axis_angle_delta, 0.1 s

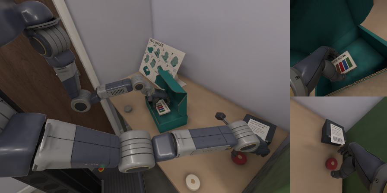R 714 -186 71, 1 0 -100, 100 9 1, 72, tips 15 4 124, 21 90 125, 4 90 126, -13 91 122, -28 91 108. L 486 185 49, 0 0 -100, -100 -8 0, 65, tips 15 -6 125, 21 -86 125, 4 -86 125, -12 -86 122, -27 -82 109. Base. Camera 330 -366 649, 9 74 -66, 97 -22 -12

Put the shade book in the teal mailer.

right position: 0.0 0.0 0.0; thumb: 0.0 0.0 0.0; index: 0.0 0.0 0.0; middle: 0.0 0.0 0.0; ring: 0.0 -0.1 0.0; little: 0.0 0.1 0.0
left position: 0.0 0.2 -2.7; rotation: -0.21 -0.80 0.57 0.4; gripper: 5.0; thumb: 0.0 -1.9 -0.1; index: 0.0 1.0 0.0; middle: 0.0 0.6 -0.1; ring: 0.0 0.3 0.0; little: 0.0 0.0 0.0
base: 0.0 0.0 0.0
